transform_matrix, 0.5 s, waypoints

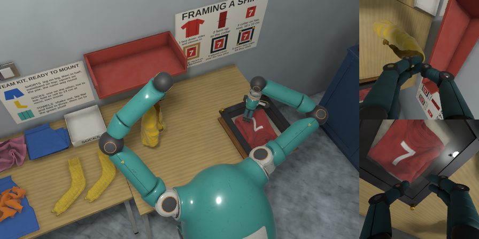R 385 -345 160, -1 1 -100, -69 72 1, 39, tips 0 -29 145, 12 27 146, -12 27 147. L 483 122 443, 54 1 -84, 83 17 54, 0, tips 0 -1 141, 12 -3 144, -12 -3 144. Base. Camera -378 395 1491, 53 -25 -81, -41 -91 1
right matrix: -0.721 -0.692 -0.006 0.385 -0.692 0.721 0.011 -0.345 -0.004 0.012 -1.000 0.160; gripper: 0.039; thumb: 0.000 -0.029 0.145; index: 0.012 0.027 0.146; middle: -0.012 0.027 0.147
left matrix: -0.146 0.827 0.542 0.483 0.985 0.170 0.006 0.122 -0.087 0.535 -0.840 0.443; gripper: 0.000; thumb: 0.000 -0.001 0.141; index: 0.012 -0.003 0.144; middle: -0.012 -0.003 0.144
base: 0.000 0.000 0.000

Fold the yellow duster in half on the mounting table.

right matrix: -0.762 -0.645 0.051 0.380 -0.644 0.764 0.048 -0.309 -0.070 0.004 -0.998 0.175; middle: -0.012 0.028 0.147
left matrix: -0.146 0.827 0.543 0.483 0.985 0.170 0.006 0.122 -0.087 0.536 -0.840 0.443; thumb: 0.000 -0.015 0.132; index: 0.012 0.010 0.137; middle: -0.012 0.011 0.137
